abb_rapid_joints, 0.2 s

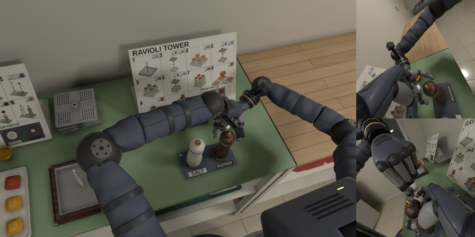R joints 64 45 -72 80 142 -78 -17, 452 -117 142, -79 41 -45, 46 89 0, 44, tips 15 6 124, 16 87 125, 6 43 75, -9 40 66, -21 39 59. L joints 107 16 -102 100 98 -44 13, 464 -109 201, -1 0 -100, -31 95 0, 10, tips 15 -29 124, 15 -64 125, 7 -45 63, -10 -43 56, -22 -41 51. Torso joints 710. Base. Camera 98 266 1015, 46 -24 -85, -35 -93 7
T_ROB_R: MoveAbsJ [63.9,45.0,-72.5,80.0,141.7,-78.5,-17.5], vmax, fine, tool0;
T_ROB_R: g_MoveTo 44.1;
T_ROB_R: Set_thumb [15.2,6.3,124.4];
T_ROB_R: Set_index [15.5,87.4,125.4];
T_ROB_R: Set_middle [6.1,43.4,74.7];
T_ROB_R: Set_ring [-9.5,40.3,65.8];
T_ROB_R: Set_little [-20.8,39.0,59.4];
T_ROB_L: MoveAbsJ [107.1,15.7,-101.8,99.7,97.9,-44.2,12.9], vmax, fine, tool0;
T_ROB_L: g_MoveTo 10.1;
T_ROB_L: Set_thumb [15.2,-29.3,124.3];
T_ROB_L: Set_index [15.0,-64.1,125.4];
T_ROB_L: Set_middle [6.8,-44.6,62.6];
T_ROB_L: Set_ring [-10.4,-42.6,55.9];
T_ROB_L: Set_little [-21.9,-41.3,51.0];
Set_torso [710.5];
Set_base [0.0,0.0,0.0];

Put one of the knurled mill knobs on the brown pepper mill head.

T_ROB_R: MoveAbsJ [64.0,44.9,-72.5,80.0,141.7,-78.5,-17.5], vmax, fine, tool0;
T_ROB_R: g_MoveTo 44.0;
T_ROB_R: Set_thumb [15.4,6.0,124.4];
T_ROB_R: Set_index [15.5,87.5,125.4];
T_ROB_R: Set_middle [6.2,43.2,74.0];
T_ROB_R: Set_ring [-9.5,39.5,65.1];
T_ROB_R: Set_little [-21.4,39.4,59.1];
T_ROB_L: MoveAbsJ [107.0,15.2,-101.6,99.9,97.3,-44.0,13.7], vmax, fine, tool0;
T_ROB_L: g_MoveTo 0.0;
T_ROB_L: Set_thumb [16.1,-41.6,121.2];
T_ROB_L: Set_index [16.7,-51.8,122.0];
T_ROB_L: Set_ring [-10.6,-43.0,55.7];
T_ROB_L: Set_little [-21.4,-41.3,51.0];
